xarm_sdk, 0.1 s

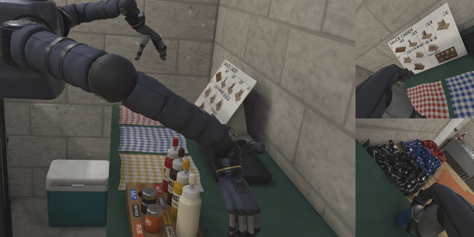R 595 -487 69, 0 0 -100, 31 -95 0, 31, tips 15 23 124, 21 68 125, 4 69 125, -12 62 122, -28 64 109. L 429 376 302, 0 0 -100, -94 -34 0, 96, tips 15 12 123, 21 -106 124, 4 -106 125, -13 -107 122, -28 -104 102. Base. Camera 300 -1231 605, 15 93 -33, 99 -13 9
right.set_servo_cartesian([595.1, -487.2, 68.5, 179.8, 0.0, 17.9])
right.set_gripper_position(271)
right.move_thumb(15.4, 22.9, 124.1)
right.move_index(21.0, 67.7, 125.4)
right.move_middle(3.7, 69.2, 125.1)
right.move_ring(-12.5, 62.3, 121.9)
right.move_little(-27.6, 63.9, 108.8)
left.set_servo_cartesian([429.2, 376.3, 301.6, 180.0, -0.2, -70.2])
left.set_gripper_position(850)
left.move_thumb(15.1, 12.0, 123.1)
left.move_index(21.1, -105.7, 124.2)
left.move_middle(4.0, -106.2, 125.3)
left.move_ring(-12.5, -106.9, 121.5)
left.move_little(-28.1, -104.4, 102.2)
base.move(0.0, 0.0, 0.0)

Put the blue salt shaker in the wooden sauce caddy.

right.set_servo_cartesian([595.1, -487.2, 68.6, 179.8, 0.0, 17.9])
right.set_gripper_position(140)
right.move_thumb(17.3, 41.8, 119.4)
right.move_index(20.6, 56.1, 122.4)
right.move_middle(3.9, 62.5, 123.1)
right.move_ring(-12.5, 62.1, 122.0)
right.move_little(-27.7, 63.9, 108.7)
left.set_servo_cartesian([429.2, 376.4, 301.6, 180.0, -0.2, -70.2])
